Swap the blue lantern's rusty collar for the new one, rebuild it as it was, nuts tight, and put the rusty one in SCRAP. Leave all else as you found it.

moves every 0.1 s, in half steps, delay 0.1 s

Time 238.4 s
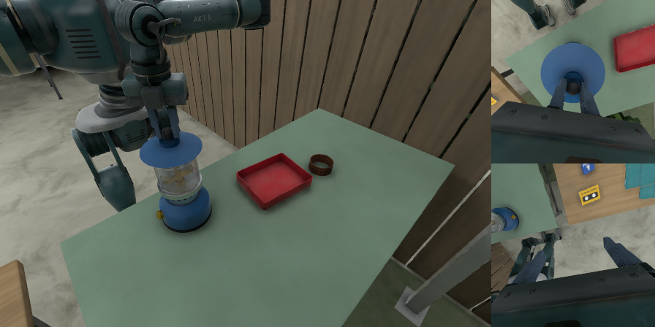C540 R363532307500600500425500434110e392464375 L458575361500600500600500507026e505522420

hold
L500500500
L500500500500476500500e500492500
L500498500500438500500
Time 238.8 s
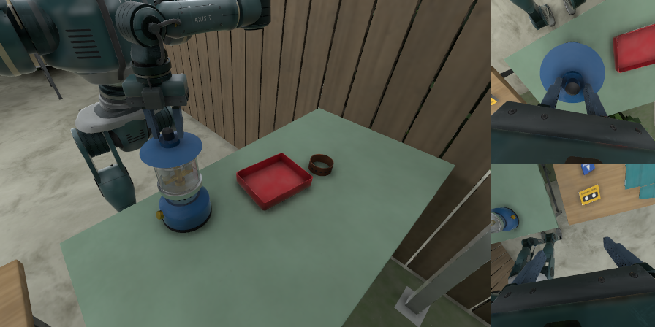C540 R363532307500600500425500434110e392464375 L459576361500600500600500508042e505523420

L499498498500404500500
L497500500500388500500e497488500
L498498501500382500500
L498498501500380500500
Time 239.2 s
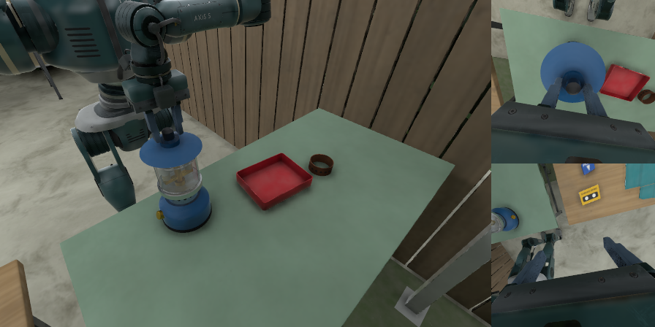C540 R363533307500600500425500434110e392463374 L459575361500600500578500562042e505521420

L500500500500378500500e498488501
L500500500502378499500
L500500500500380500500
L500500500500378500500e498488501
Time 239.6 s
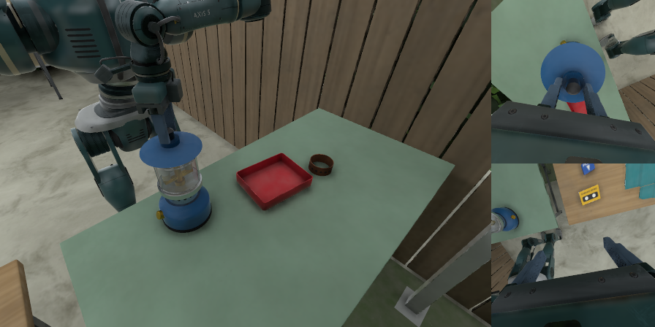C540 R363533307500600500425500434110e392463374 L458575361499600500491500600042e505518420

L500500500500378500500
L499500498500380500500e496480501
L500502500500380500500
L500500500500380500500
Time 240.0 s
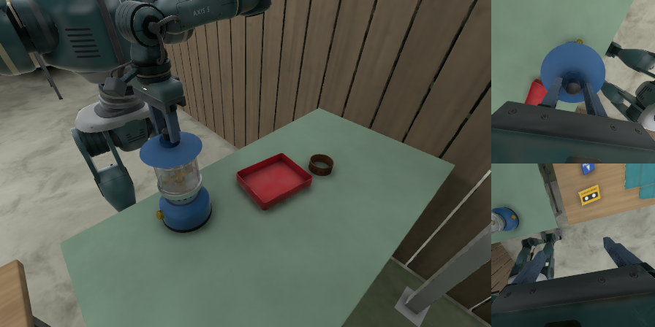C540 R363532307500600500425500434110e392463374 L458575361499600500424500565042e505515420

L500500500501380502500e496484501
L500500500500378500500
L499498498500378500500
L498500501500380500500e494480502
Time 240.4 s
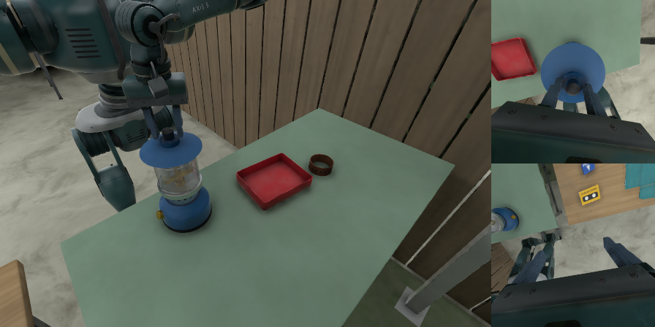C540 R363533307500600500425500434110e392463374 L458575361500600499404499472042e504512421

L500500500500380500500
L500500500500378500500e491474502
L500500500500384500500
L500500500500392500500
